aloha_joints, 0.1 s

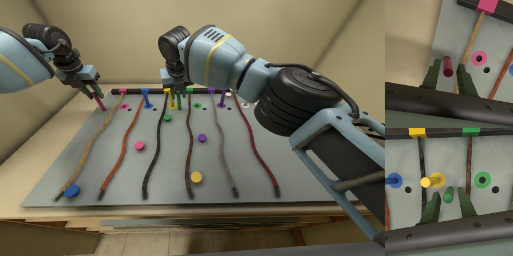R joints 128 -5 -83 44 76 -84 39, 696 29 893, 31 4 -95, 17 -98 1, 33. L joints 129 36 -86 51 -95 87 -164, 711 373 894, 19 1 -98, 2 -100 -1, 32. Torso joints 293. Base. Head -3 47. Camera 228 -4 1193, 68 -4 -73, -5 -100 0
[2.260, 0.625, -1.501, 0.890, -1.651, 1.527, -2.857, 0.29, 2.239, -0.091, -1.456, 0.770, 1.333, -1.458, 0.686, 0.30, 0.293, 0.000, 0.000, 0.000, -0.052, 0.822]

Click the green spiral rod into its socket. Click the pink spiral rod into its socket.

[2.249, 0.631, -1.502, 0.903, -1.653, 1.515, -2.850, 0.29, 2.245, -0.085, -1.498, 0.778, 1.366, -1.434, 0.695, 0.30, 0.293, 0.000, 0.000, 0.000, -0.054, 0.819]
